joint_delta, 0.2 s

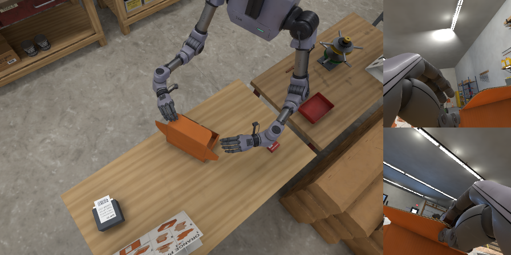R joints 18 5 84 97 -54 -66, 603 -62 1068, 38 81 -46, 45 27 85, 0, tips 15 43 124, 21 55 125, 5 54 126, -11 51 121, -29 49 110. L joints 5 25 93 120 -39 -64, 563 205 1066, 50 -76 -42, -58 7 -81, 24, tips 15 -27 124, 22 -66 126, 5 -66 126, -13 -66 122, -32 -67 110. Torso joints 589. Base. Camera 1067 305 2190, -38 -22 -90, -58 81 5

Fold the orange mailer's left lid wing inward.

R500500498497499503500t506538476i498476487m500485492r500495498l500501500 L502500496457523614500t500499500i500500500m500500500r500500500l500500500 B500500500
